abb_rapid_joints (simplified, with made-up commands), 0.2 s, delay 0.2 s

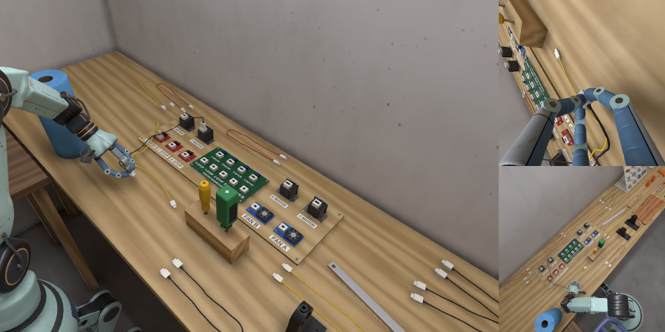R joints -41 8 119 -51 67 -30, 362 112 933, 29 -56 -77, -9 79 -61, 4, tips 0 0 144, 13 5 146, -16 5 146. Torso joints 153. Base. Camera 51 -660 1679, 55 48 -69, 68 -73 4
MoveAbsJ [-40.7,7.8,118.7,-50.7,67.2,-30.2], v10, fine, tool0;
g_MoveTo 4.4;
Set_thumb [0.0,-0.3,144.0];
Set_index [12.9,5.0,146.0];
Set_middle [-15.6,5.2,145.7];
Set_torso [152.9];
Set_base [0.0,0.0,0.0];

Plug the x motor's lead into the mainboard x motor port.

MoveAbsJ [-49.6,-2.1,122.1,-42.3,61.2,-24.7], v300, fine, tool0;
g_MoveTo 4.0;
Set_thumb [0.0,12.4,135.8];
Set_index [-9.3,-4.7,132.1];
Set_middle [6.3,-3.8,133.3];
Set_base [0.1,0.0,0.0];
